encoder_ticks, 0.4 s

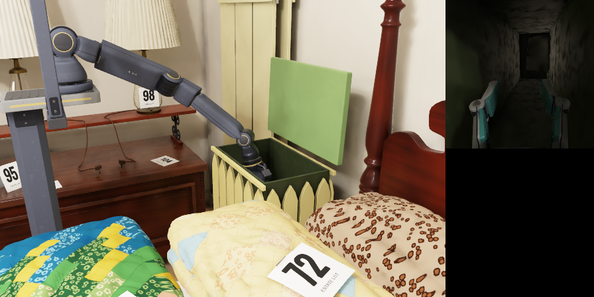R joints 2 113 -61 37 77 38 51, 639 -223 599, 18 -22 -96, -98 -1 -18, 61. Camera 55 -1269 1218, 37 87 -33, 92 -40 -2
2066,3338,1358,2468,2929,2481,2630,61

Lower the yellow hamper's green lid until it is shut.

1986,3174,1423,2716,2953,2497,2470,61
